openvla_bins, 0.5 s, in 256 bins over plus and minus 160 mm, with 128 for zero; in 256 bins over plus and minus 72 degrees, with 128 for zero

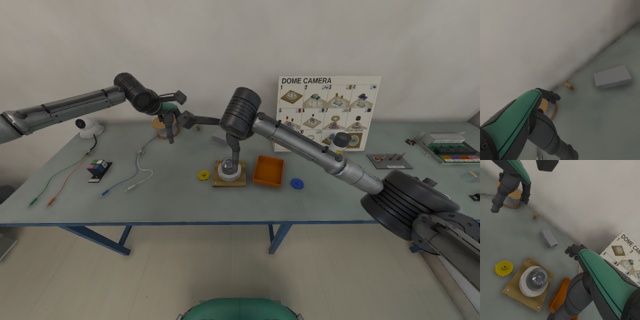R -14 -27 484, 0 66 75, 0 -75 66, 96, tips 14 -33 111, 21 125 111, 4 125 112, -13 125 109, -29 121 89. L -238 -112 596, 0 67 74, -1 74 -67, 96, tips 15 12 123, 24 -106 124, 6 -106 125, -10 -40 66, -21 -39 60. Base. Head 0 32. Camera 1175, 0 -67 -74

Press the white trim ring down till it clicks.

180 134 101 128 128 128 255 129 128 127 128 129 128 128 129 127 128 130 127 128 128 128 128 128 128 128 128 128 254 128 128 128 128 128 128 128 128 128 128 128 128 128 128 128 128 128 128 128 128
